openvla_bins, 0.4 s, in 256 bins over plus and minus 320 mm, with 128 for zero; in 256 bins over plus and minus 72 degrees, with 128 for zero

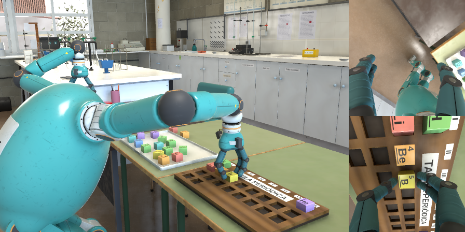R 190 192 1123, 3 97 23, 88 -14 46, 40, tips 0 -29 145, 12 29 146, -12 29 146. L -474 -112 1713, 1 97 23, 97 4 -24, 126, tips 0 75 145, 12 -74 147, -12 -74 147. Base. Camera 1251, -2 -97 -23

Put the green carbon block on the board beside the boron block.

128 126 127 128 128 128 79 128 128 128 128 127 128 128 127 128 128 128 128 128 128 128 255 128 128 128 128 128 128 128 128 128 128 128 128
